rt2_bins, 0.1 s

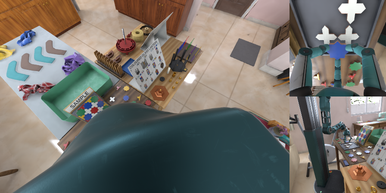R 229 212 49, 0 0 -100, -100 0 0, 48, tips 0 -33 152, 27 16 152, -28 16 152. Base. Camera 84 -24 850, 37 -16 -91, -40 -92 0

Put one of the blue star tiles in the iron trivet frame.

0 129 127 127 128 128 128 198 128 128 128 127 128 127 128 128 128 128 128 128
